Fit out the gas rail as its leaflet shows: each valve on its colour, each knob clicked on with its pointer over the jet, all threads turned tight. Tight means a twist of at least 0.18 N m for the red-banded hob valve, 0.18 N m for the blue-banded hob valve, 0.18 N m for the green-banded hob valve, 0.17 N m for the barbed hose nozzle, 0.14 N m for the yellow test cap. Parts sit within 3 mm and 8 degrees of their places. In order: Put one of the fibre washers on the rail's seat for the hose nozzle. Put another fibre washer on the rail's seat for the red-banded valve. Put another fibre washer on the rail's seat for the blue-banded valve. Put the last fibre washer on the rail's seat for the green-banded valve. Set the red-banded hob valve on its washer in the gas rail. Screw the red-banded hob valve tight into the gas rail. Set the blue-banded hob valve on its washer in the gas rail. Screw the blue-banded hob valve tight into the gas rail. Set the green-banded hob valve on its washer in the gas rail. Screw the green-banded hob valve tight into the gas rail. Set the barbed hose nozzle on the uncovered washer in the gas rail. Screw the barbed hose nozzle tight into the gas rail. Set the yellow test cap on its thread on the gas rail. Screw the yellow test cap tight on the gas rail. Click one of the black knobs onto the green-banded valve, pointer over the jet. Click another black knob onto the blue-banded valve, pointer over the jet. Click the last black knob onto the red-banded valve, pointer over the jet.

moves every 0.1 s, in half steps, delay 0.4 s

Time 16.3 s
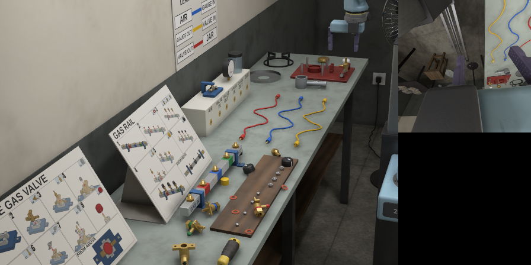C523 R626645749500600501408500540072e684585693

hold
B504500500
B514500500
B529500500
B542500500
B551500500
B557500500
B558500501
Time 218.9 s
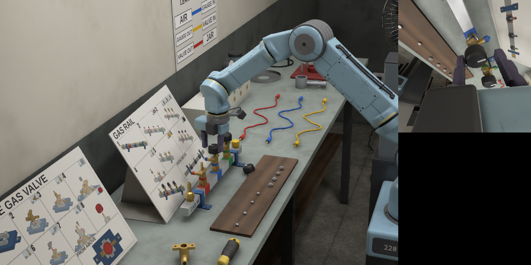C523 R511700683500600500423499564049e573607649

R477502520
R491506508
R500504500
R500504500
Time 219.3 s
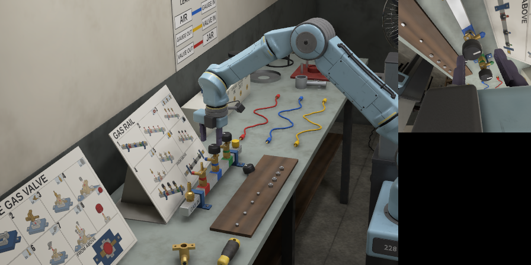C523 R509695684499600501423499564049e573607649

hold
hold
hold
R500504500
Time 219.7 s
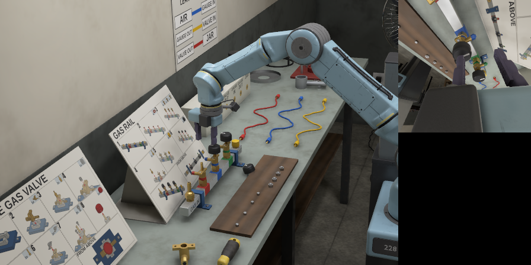C523 R506695687500600501423499564049e570610650

R500510500
R500512500
R500512500
R500516500
R500520500
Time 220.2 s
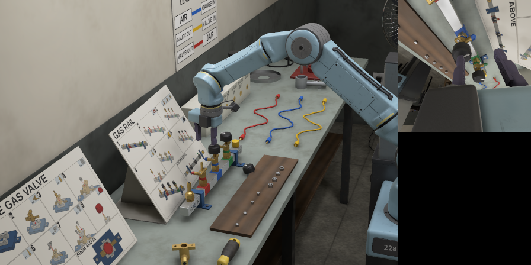C523 R506696687500600501423499564049e570610650

R500526500
R500530500
R500536500
R500540500
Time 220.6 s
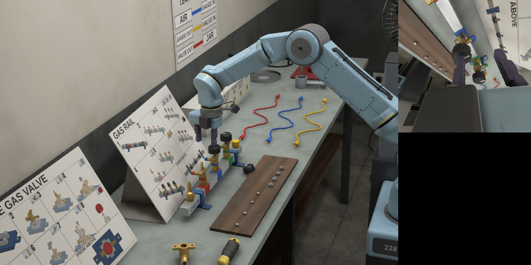C523 R506697687499600501423499564049e570611650

R500544500
R500548500
R497502501
hold
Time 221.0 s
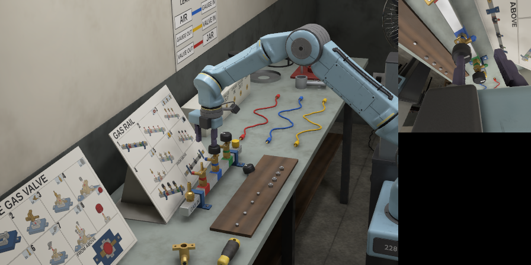C523 R506697687499600501423499564049e570611651

hold
hold
hold
hold
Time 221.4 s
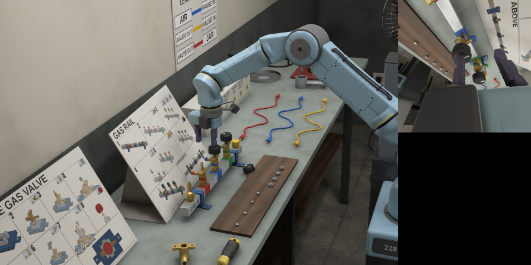C523 R505697687500600500423500564049e570611650

R503496499
R505490497
R517490487
R529496476
R527500477
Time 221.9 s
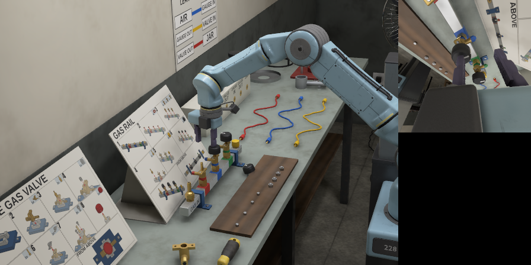C523 R505697687500600500423499564049e570611650

R517506487
R506514494
R501520498
R497524503
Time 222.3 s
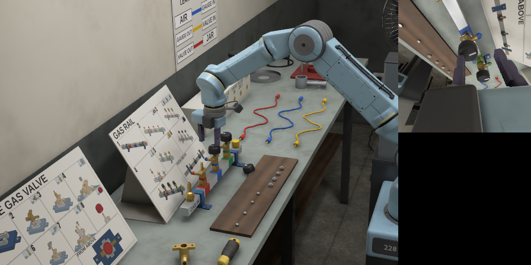C523 R509696684500600501423499564049e573607649

R496522505500500500460
R497512503500500500460
R497504501500500500460
R500502500500500500462
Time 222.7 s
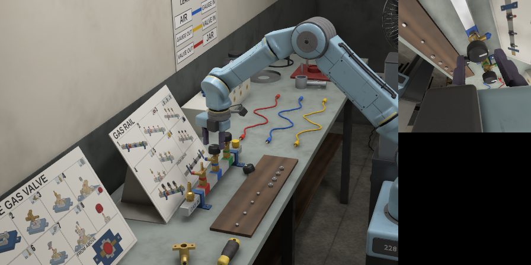C523 R511698682500600500423499564049e573606648

hold
hold
hold
R501500498
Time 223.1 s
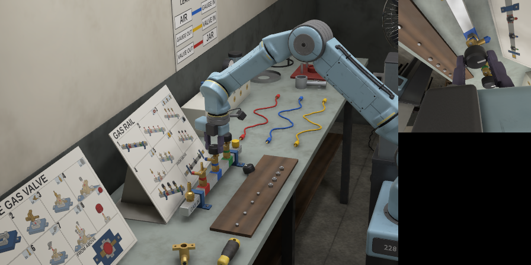C523 R510701683500600501423499564037e572608649

R500496500
hold
hold
R500496500500500500512
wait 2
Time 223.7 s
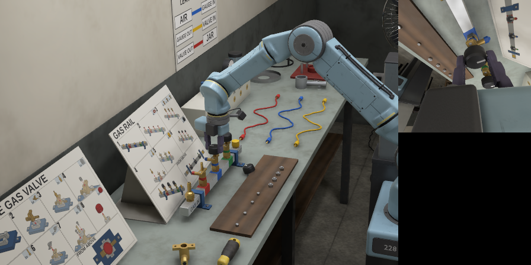C523 R510701683500600500423500564036e572608649

hold
hold
R503494499
R505484497500502500500
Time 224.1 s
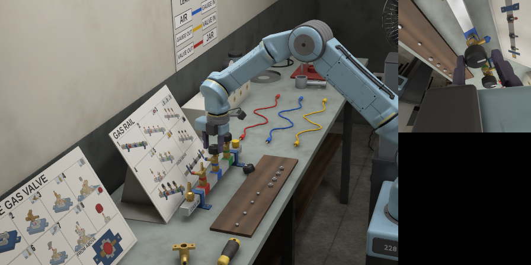C523 R510701683500600500423500564048e572608649

R511456499498512499500
R519436506497526501500
R548450527497550503500
R577484547494570504500
R583526555492584504500
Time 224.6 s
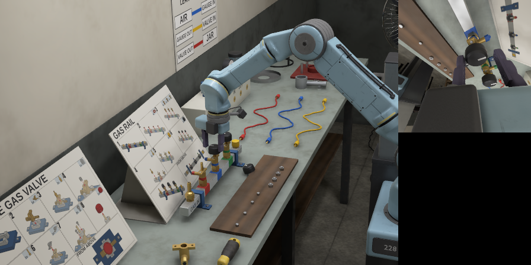C523 R511699683500600500423500564048e573607648

R569562544491584501500
R550592534489584501500
R534600524491576501500
R518586510494554500500
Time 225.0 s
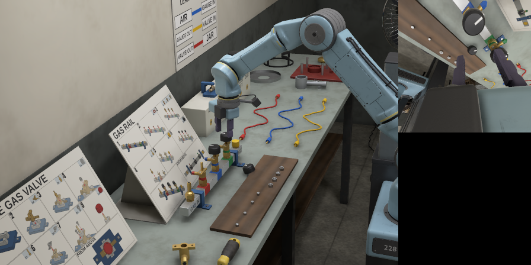C523 R521690688497600498450500587048e580599647

R506566502496530499500
R501540498500512500500
R498520499500504500500
R498506499
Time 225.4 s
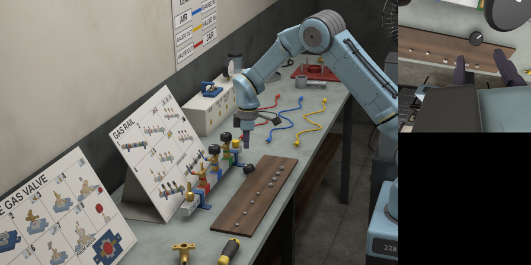C523 R533707696494600494509507599048e579604653

hold
hold
hold
R500500500
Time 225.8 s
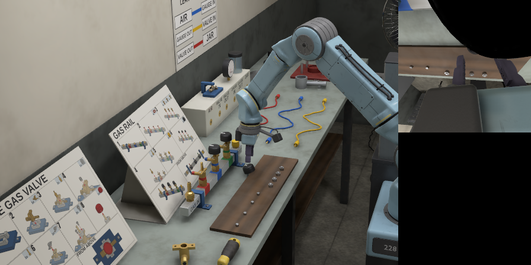C523 R533717696493600493524508597048e576609656

R501504498501498503500
R501512498501494504500
R501522498499492508500
R503532499499490510500
R502534501499492508500
R499526502
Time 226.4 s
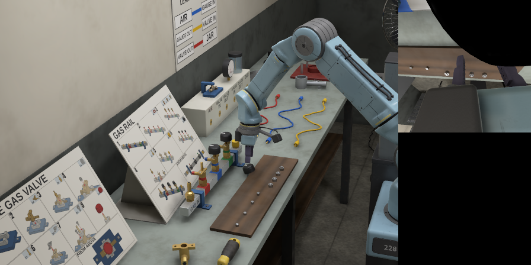C523 R533718696492599494522508597048e576609657

R499518502
R499510502
R499506502500500500460
R499502502500500500460
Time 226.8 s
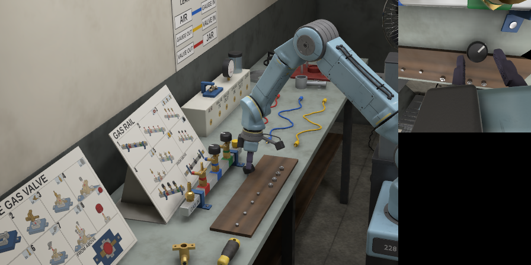C523 R533723696487599492516510598048e577611661

R501500503500500500460
R501500503500500500460
hold
hold
